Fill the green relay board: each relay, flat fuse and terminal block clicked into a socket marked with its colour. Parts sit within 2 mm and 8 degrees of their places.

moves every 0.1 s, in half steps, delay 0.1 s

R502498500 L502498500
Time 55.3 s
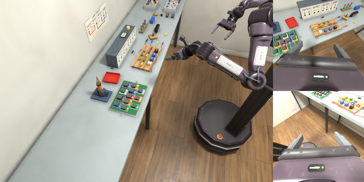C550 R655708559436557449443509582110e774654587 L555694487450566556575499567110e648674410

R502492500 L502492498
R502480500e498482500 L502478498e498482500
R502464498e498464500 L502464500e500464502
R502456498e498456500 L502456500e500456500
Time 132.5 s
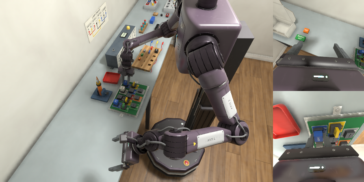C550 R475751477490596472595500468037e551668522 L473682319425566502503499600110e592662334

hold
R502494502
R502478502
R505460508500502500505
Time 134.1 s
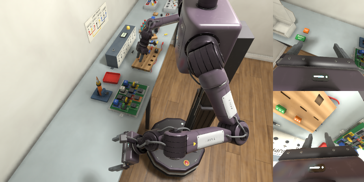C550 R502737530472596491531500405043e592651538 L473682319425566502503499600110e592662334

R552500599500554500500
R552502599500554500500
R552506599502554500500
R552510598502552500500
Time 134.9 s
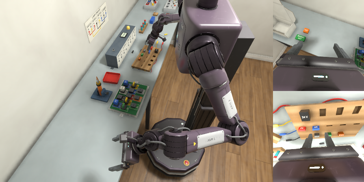C550 R523743571473596511461500408043e605650531 L473681320425566502503499600110e592662334

R502514502
hold
hold
hold
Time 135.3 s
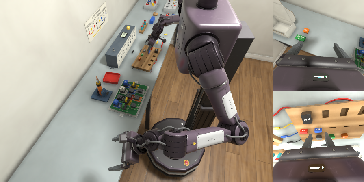C550 R523746571473596512460501408043e604651531 L473681320425566502503500600110e592662334

hold
hold
R500500498
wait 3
R502510500
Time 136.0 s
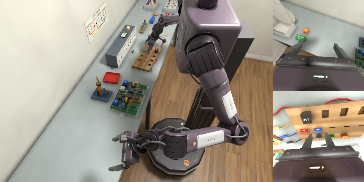C550 R523746571473596512461501408043e604651531 L473681320425566502503499600110e592662334

R502522500498500500500
R502528500
R502528500
R502522498
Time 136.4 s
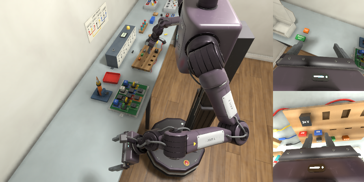C550 R523750571473596511461500408043e602652531 L473681320425566502503499600110e592662334

R500512500
R502506500
hold
hold
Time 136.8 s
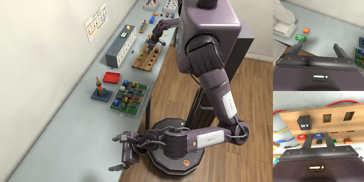C550 R523754571473596511460500408043e601654530 L473681320425566502503499600110e592662334

R502498500500500502474
hold
R502498498500500500500
hold
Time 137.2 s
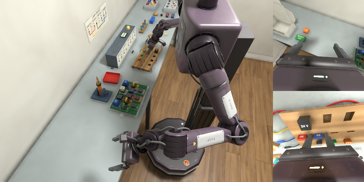C550 R523754571472595511460500408043e602654530 L473681320425566502503500600110e592662334

hold
hold
hold
hold
R502480500
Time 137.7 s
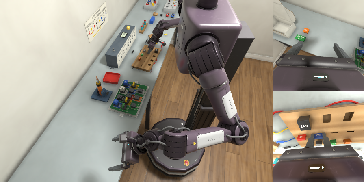C550 R523754571473596511460500408028e601654530 L473681320425566502503499600110e592662334

R500458496
R494440476
R485430451
R477444426500498500500
